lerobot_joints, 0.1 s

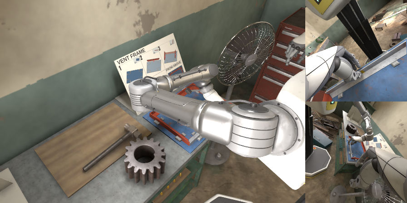R joints 107 128 -107 135 131 -63 -56, 346 -432 263, 0 0 -100, 31 95 0, 31, tips 13 18 134, 16 83 136, 7 47 80, -11 44 71. L joints 68 29 -77 107 114 -77 -82, 391 -25 47, -11 -3 -99, 96 24 -11, 11, tips 16 -37 134, 26 -64 135, 7 -65 135, -11 -46 62. Torso joints 781. Base. Camera -77 603 834, 63 -38 -68, -52 -86 0
{"right_j1.pos": 107.2, "right_j2.pos": 128.1, "right_j3.pos": -106.9, "right_j4.pos": 134.7, "right_j5.pos": 130.6, "right_j6.pos": -63.0, "right_j7.pos": -55.8, "right_grip.pos": 30, "right_thumb_x.pos": 13.2, "right_thumb_y.pos": 17.8, "right_thumb_z.pos": 133.8, "right_index_x.pos": 15.9, "right_index_y.pos": 83.4, "right_index_z.pos": 135.6, "right_middle_x.pos": 6.8, "right_middle_y.pos": 47.0, "right_middle_z.pos": 80.0, "right_ring_x.pos": -10.5, "right_ring_y.pos": 43.6, "right_ring_z.pos": 71.1, "left_j1.pos": 67.9, "left_j2.pos": 29.0, "left_j3.pos": -77.2, "left_j4.pos": 107.5, "left_j5.pos": 113.7, "left_j6.pos": -76.7, "left_j7.pos": -81.8, "left_grip.pos": 11, "left_thumb_x.pos": 16.4, "left_thumb_y.pos": -37.0, "left_thumb_z.pos": 133.8, "left_index_x.pos": 26.1, "left_index_y.pos": -64.1, "left_index_z.pos": 135.3, "left_middle_x.pos": 7.3, "left_middle_y.pos": -64.5, "left_middle_z.pos": 135.3, "left_ring_x.pos": -10.9, "left_ring_y.pos": -46.1, "left_ring_z.pos": 61.8, "t1.pos": 780.6, "forward.pos": 0.0, "left.pos": 0.0, "turn_left.pos": 0.0}

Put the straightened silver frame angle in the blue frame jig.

{"right_j1.pos": 107.2, "right_j2.pos": 128.1, "right_j3.pos": -106.9, "right_j4.pos": 134.7, "right_j5.pos": 130.6, "right_j6.pos": -63.1, "right_j7.pos": -55.8, "right_grip.pos": 30, "right_thumb_x.pos": 12.8, "right_thumb_y.pos": 17.1, "right_thumb_z.pos": 134.5, "right_index_x.pos": 15.8, "right_index_y.pos": 83.3, "right_index_z.pos": 135.6, "right_middle_x.pos": 6.8, "right_middle_y.pos": 47.0, "right_middle_z.pos": 80.1, "right_ring_x.pos": -10.6, "right_ring_y.pos": 43.9, "right_ring_z.pos": 71.2, "left_j1.pos": 69.8, "left_j2.pos": 30.0, "left_j3.pos": -76.2, "left_j4.pos": 109.1, "left_j5.pos": 115.9, "left_j6.pos": -77.0, "left_j7.pos": -80.5, "left_grip.pos": 29, "left_thumb_x.pos": 14.4, "left_thumb_y.pos": -27.0, "left_thumb_z.pos": 133.8, "left_index_x.pos": 26.1, "left_index_y.pos": -74.1, "left_index_z.pos": 135.3, "left_middle_x.pos": 7.3, "left_middle_y.pos": -72.7, "left_middle_z.pos": 135.5, "left_ring_x.pos": -10.9, "left_ring_y.pos": -43.1, "left_ring_z.pos": 68.8, "t1.pos": 780.5, "forward.pos": 0.0, "left.pos": 0.0, "turn_left.pos": 0.0}
